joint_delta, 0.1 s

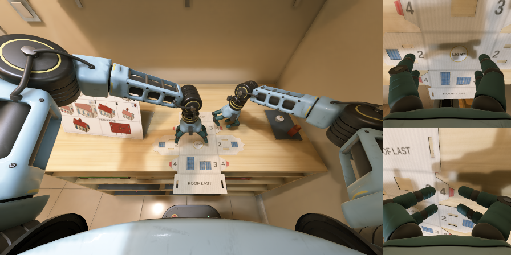R joints 82 40 -99 82 -82 66 -51, 530 -156 25, -1 26 -97, 0 -97 -26, 34, tips 19 -25 110, 19 25 110, -19 25 110, -19 -25 110. L joints 109 11 -121 97 -72 61 -14, 425 0 67, -1 -2 -100, 0 -100 2, 112, tips 19 66 131, 19 -66 131, -19 -66 131, -19 66 131. Torso joints 664. Base. Head 0 54. Camera 128 -1 555, 59 0 -81, 0 -100 0

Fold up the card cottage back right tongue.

R488468499458495490491501t500500500i500501500m500501500r500499500 L448417491418485490516500
